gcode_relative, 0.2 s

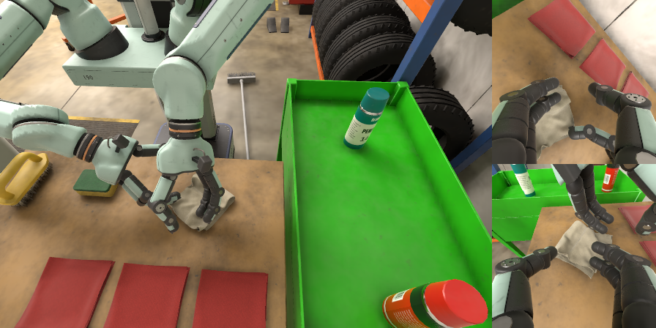R 573 226 861, 2 82 -58, 99 -8 -8, 60, tips 0 -42 177, 15 41 178, -15 41 178. L 670 286 875, 57 -1 -82, 59 -69 41, 50, tips 0 37 176, 15 -36 178, -15 -36 178. Camera 872 433 1345, -60 -6 -80, -8 100 -2

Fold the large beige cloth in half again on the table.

T1 G91 G1 X-1.9 Y6.7 Z-5.6 A0.0 B0.0 C0.0 S60.6
T2 G91 G1 X4.0 Y-0.6 Z-14.6
